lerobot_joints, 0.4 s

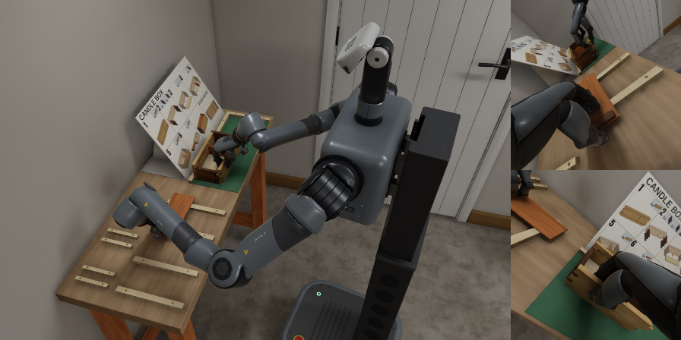R joints 22 37 -47 115 13 -75 50, 543 -92 56, 1 -2 -100, 99 17 1, 5, tips 17 38 123, 25 60 124, 6 59 124, -14 43 56. L joints 32 43 -24 81 84 -79 -62, 594 245 35, 0 0 -100, -16 99 0, 45, tips 17 -17 124, 26 -78 125, 6 -77 125, -13 -40 67. Torso joints 722. Base. Camera -102 900 1162, 33 -64 -70, -90 -44 -3
{"right_j1.pos": 22.4, "right_j2.pos": 37.1, "right_j3.pos": -46.6, "right_j4.pos": 114.7, "right_j5.pos": 12.9, "right_j6.pos": -74.7, "right_j7.pos": 50.4, "right_grip.pos": 5, "right_thumb_x.pos": 16.9, "right_thumb_y.pos": 38.2, "right_thumb_z.pos": 123.0, "right_index_x.pos": 24.7, "right_index_y.pos": 59.7, "right_index_z.pos": 124.2, "right_middle_x.pos": 5.6, "right_middle_y.pos": 59.3, "right_middle_z.pos": 124.0, "right_ring_x.pos": -13.6, "right_ring_y.pos": 42.9, "right_ring_z.pos": 56.4, "left_j1.pos": 31.9, "left_j2.pos": 43.3, "left_j3.pos": -23.5, "left_j4.pos": 80.8, "left_j5.pos": 83.5, "left_j6.pos": -78.8, "left_j7.pos": -62.4, "left_grip.pos": 47, "left_thumb_x.pos": 17.0, "left_thumb_y.pos": -16.5, "left_thumb_z.pos": 123.9, "left_index_x.pos": 26.4, "left_index_y.pos": -78.1, "left_index_z.pos": 125.3, "left_middle_x.pos": 5.6, "left_middle_y.pos": -77.4, "left_middle_z.pos": 124.9, "left_ring_x.pos": -13.1, "left_ring_y.pos": -40.2, "left_ring_z.pos": 66.7, "t1.pos": 722.0, "forward.pos": 0.0, "left.pos": 0.0, "turn_left.pos": 0.0}

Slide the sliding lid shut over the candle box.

{"right_j1.pos": 22.5, "right_j2.pos": 37.1, "right_j3.pos": -46.6, "right_j4.pos": 114.8, "right_j5.pos": 12.9, "right_j6.pos": -74.9, "right_j7.pos": 50.4, "right_grip.pos": 0, "right_thumb_x.pos": 20.2, "right_thumb_y.pos": 65.4, "right_thumb_z.pos": 110.8, "right_index_x.pos": 23.7, "right_index_y.pos": 44.1, "right_index_z.pos": 118.1, "right_middle_x.pos": 5.6, "right_middle_y.pos": 44.4, "right_middle_z.pos": 116.1, "right_ring_x.pos": -13.5, "right_ring_y.pos": 43.0, "right_ring_z.pos": 56.4, "left_j1.pos": 32.0, "left_j2.pos": 43.2, "left_j3.pos": -23.8, "left_j4.pos": 80.7, "left_j5.pos": 83.2, "left_j6.pos": -78.8, "left_j7.pos": -62.3, "left_grip.pos": 19, "left_thumb_x.pos": 17.7, "left_thumb_y.pos": -28.3, "left_thumb_z.pos": 121.4, "left_index_x.pos": 25.7, "left_index_y.pos": -69.4, "left_index_z.pos": 123.4, "left_middle_x.pos": 5.6, "left_middle_y.pos": -69.9, "left_middle_z.pos": 123.2, "left_ring_x.pos": -13.1, "left_ring_y.pos": -40.2, "left_ring_z.pos": 65.5, "t1.pos": 721.8, "forward.pos": 0.0, "left.pos": 0.0, "turn_left.pos": 0.0}
